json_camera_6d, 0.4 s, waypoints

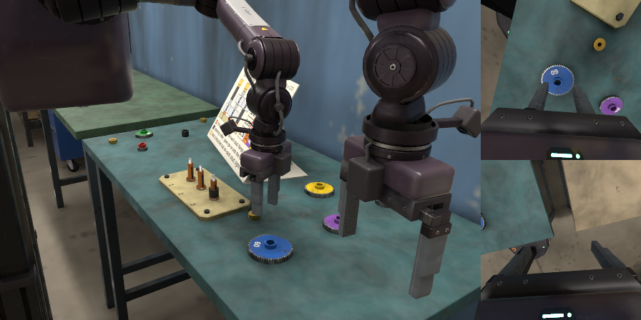R 155 102 474, 0 93 38, 39 35 -85, 110. L 49 87 852, -1 92 39, 60 -30 74, 45. Base. Camera 1362, 0 -93 -38
{"right": {"position": [0.155, 0.102, 0.474], "rotation": [0.922, -0.142, 0.360, 0.387, 0.350, -0.853], "gripper": 0.110}, "left": {"position": [0.049, 0.087, 0.852], "rotation": [-0.803, -0.236, 0.547, 0.595, -0.304, 0.744], "gripper": 0.045}, "base": [0.000, 0.000, 0.000]}

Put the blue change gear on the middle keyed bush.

{"right": {"position": [0.155, 0.101, 0.474], "rotation": [0.922, -0.144, 0.360, 0.387, 0.350, -0.853], "gripper": 0.110}, "left": {"position": [0.060, 0.123, 0.850], "rotation": [-0.804, -0.230, 0.549, 0.595, -0.305, 0.743], "gripper": 0.045}, "base": [0.000, 0.000, -0.001]}
